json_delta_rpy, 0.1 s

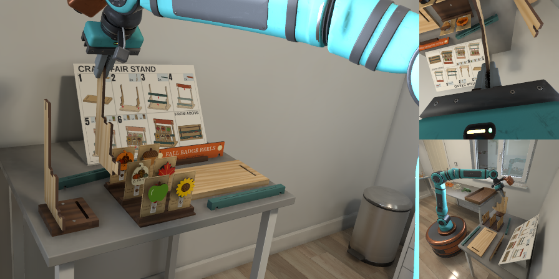R 628 557 321, 53 21 -82, -37 93 0, 6. Camera -310 552 518, 91 -25 -33, -22 -97 13

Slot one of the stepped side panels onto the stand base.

{"arm": {"position": {"x": 10.6, "y": -19.6, "z": 6.6}, "grip": 0.00}}
